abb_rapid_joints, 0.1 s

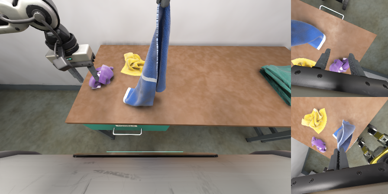R joints 127 24 -92 90 -60 92 -63, 416 -42 1271, 14 13 -98, -73 -65 -19, 3. L joints 110 58 -108 120 -81 84 -112, 375 225 1053, 0 0 -100, -13 99 0, 51. Torso joints 480. Base. Head 0 58. Camera 109 0 1338, 53 0 -85, 0 -100 0
T_ROB_R: MoveAbsJ [127.3,23.9,-92.2,90.0,-60.1,92.4,-63.1], vmax, fine, tool0;
T_ROB_R: g_MoveTo 3.4;
T_ROB_L: MoveAbsJ [110.4,58.0,-108.2,120.4,-81.2,83.8,-112.4], vmax, fine, tool0;
T_ROB_L: g_MoveTo 50.7;
Set_torso [479.9];
Set_base [0.0,0.0,0.0];
Set_head [0.0,57.9];

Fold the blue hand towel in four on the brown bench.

T_ROB_R: MoveAbsJ [127.3,23.9,-92.1,90.1,-60.1,92.4,-63.0], vmax, fine, tool0;
T_ROB_R: g_MoveTo 0.6;
Set_base [-0.1,0.0,0.0];
Set_head [-0.1,57.9];
